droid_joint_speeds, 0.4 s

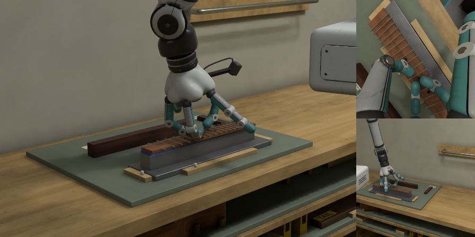R joints 3 45 110 -32 33 -50, 524 -98 69, -8 -28 -96, 25 92 -29, 18, tips 0 -18 133, 111 -36 131, 10 13 131, -10 13 131, -113 -37 129. Torso joints 870. Base. Camera -119 904 415, 55 -79 -26, -82 -57 -2

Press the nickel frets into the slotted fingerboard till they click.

[0.00, -0.09, 0.04, 0.04, 0.04, -0.05, 0.87, 0.000, 0.000, 0.000, 0.000, 0.000, 0.000, -0.001, -0.003, -0.003, -0.001, 0.000, 0.001, 0.000, 0.000, 0.000, 0.001, 0.000, 0.000, -0.002]
